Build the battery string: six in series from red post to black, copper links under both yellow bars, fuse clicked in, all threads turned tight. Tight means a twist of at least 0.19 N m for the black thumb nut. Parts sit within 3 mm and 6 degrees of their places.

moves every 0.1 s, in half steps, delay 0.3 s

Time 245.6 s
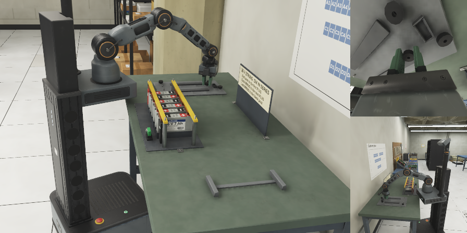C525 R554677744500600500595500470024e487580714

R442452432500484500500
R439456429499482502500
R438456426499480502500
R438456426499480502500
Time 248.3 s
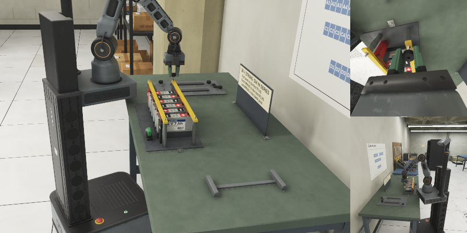C525 R507649686501600500598499521024e445541687

R500512500
R500510500
hold
R500502500
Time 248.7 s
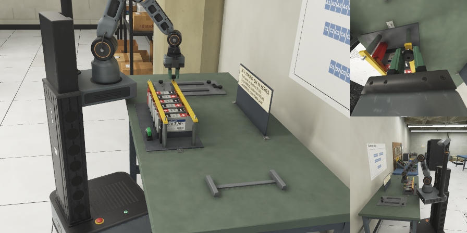C525 R507652686501600500598499520024e447541686

hold
hold
hold
R500502500500522500500
R500502500500548500500
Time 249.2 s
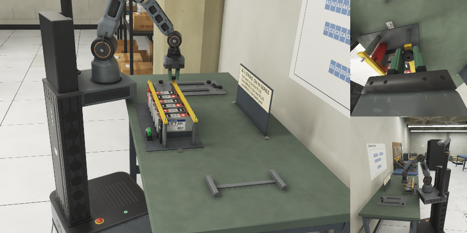C525 R507653686501600500598499520024e448541686

R500502500500578500500
R500502500500598500500
R500502500500610500500
R500502500500612500500
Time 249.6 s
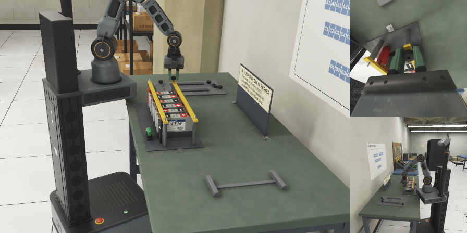C525 R507653686501600500599499489024e448541687

R500502500500612500500
R502502501502612501500
R502502501502612499500
R502502499501614498500
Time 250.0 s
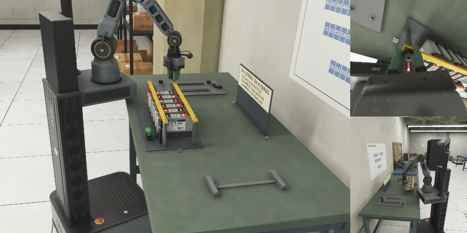C525 R507653686501600499561499421024e448542687

R502502499500612500500
R502504499500612500500
R502502499501612498500
R501502498501608498510
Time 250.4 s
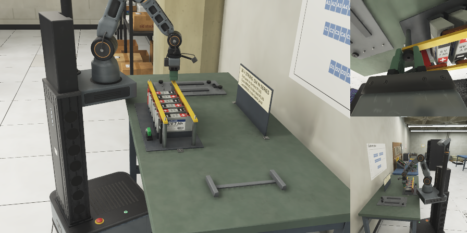C525 R507653686501600500485500401024e448542686

R501502498501590498505
R500504500500568500500
R502502501500536500500
R502500501501512498500
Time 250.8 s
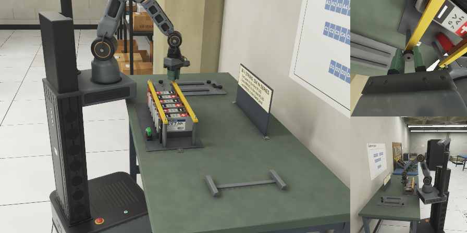C525 R507653686501600499422500438023e448542686

hold
hold
hold
hold
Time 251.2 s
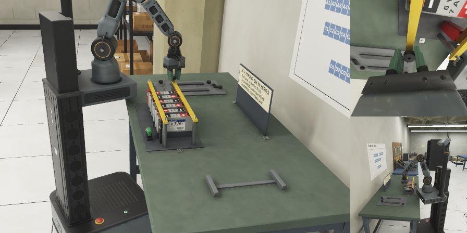C525 R507653686501600500413501451028e448542687

R505502504
R508504508
R497504520
R485504531
R480502526
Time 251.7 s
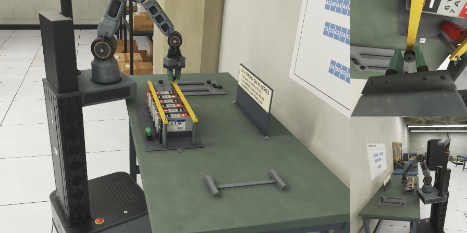C525 R508653687501600499413500451029e449542687

R486502506
R498500477
R511500460
R517500453
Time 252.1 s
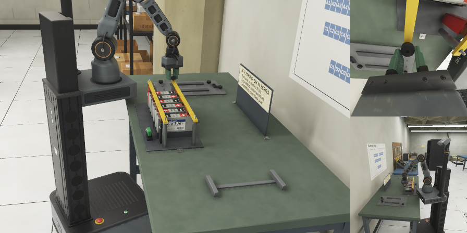C525 R504654690501600499413501451028e447541688

R520500458
R520500474499502502500
R514500496
R504500522
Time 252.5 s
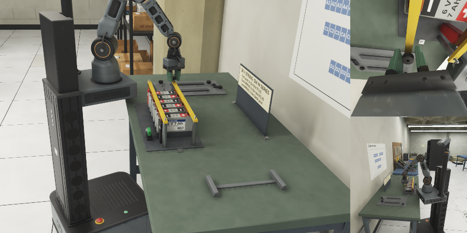C525 R508654683501600500413501451028e449542685

R489500539
R483498547
R479498544
R480500526
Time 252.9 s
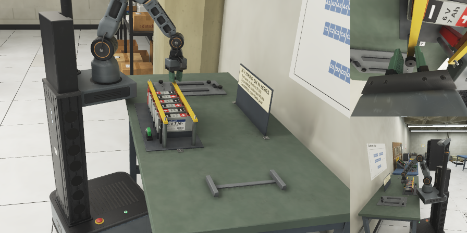C525 R508654686500600499413500451029e450542686

R487500503
R498500479
R511500461
R517500453
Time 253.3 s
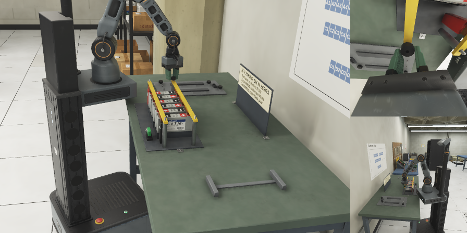C525 R504654690501600499413500451028e447541688

R521500456
R520500474
R514500496
R502500521
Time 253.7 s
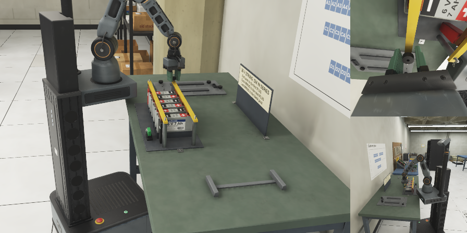C525 R509654682501600500413501451028e450542685

R491500541
R483500547
R479500544501500498500
R482500526
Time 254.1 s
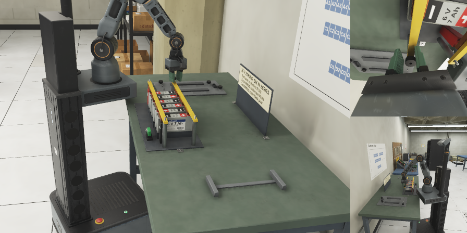C525 R508654685500600499413500451029e450542686

R486498504
R496500478
R509500461
R519500453
